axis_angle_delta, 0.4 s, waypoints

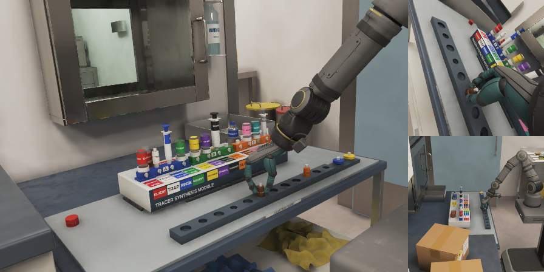R 458 15 822, 0 0 -100, 87 49 0, 11, tips 13 27 105, 20 51 106, 5 49 106. Base. Camera -69 567 1145, 77 -59 -25, -62 -78 -7

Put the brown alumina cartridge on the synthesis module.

gripper: 0.0; thumb: 0.2 2.4 -1.0; index: -0.2 -1.1 -0.4; middle: -0.1 -1.0 -0.5
base: 0.0 0.0 0.0
